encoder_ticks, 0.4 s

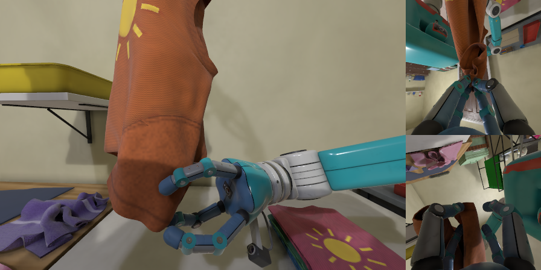R joints 71 41 -85 100 2 42 38, 330 50 204, -43 90 -3, -44 -18 88, 47, tips 0 -30 123, 30 0 123, 0 30 123, -30 0 123. L joints 132 44 -93 43 -3 108 62, 406 81 621, -40 -65 -64, 87 -6 -49, 0, tips 0 4 122, 8 0 127, 0 -10 125, -7 0 128. Torso joints 404. Base. Head 3 6. Camera 169 5 300, 99 5 -10, 5 -100 0
2854,2514,1082,3191,2065,2522,2481,47,0,-30,123,30,0,123,0,30,123,-30,0,123,3554,2551,994,2541,2014,3282,2754,0,0,4,122,8,0,127,0,-10,125,-7,0,128,404,0,0,2048,2082,2113

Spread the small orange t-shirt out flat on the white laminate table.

2854,2514,1082,3191,2065,2522,2481,33,0,-23,123,22,0,123,0,23,123,-24,0,123,3554,2551,994,2541,2015,3282,2754,0,0,-21,102,-37,0,85,0,31,87,39,0,85,404,0,0,2048,2082,2115
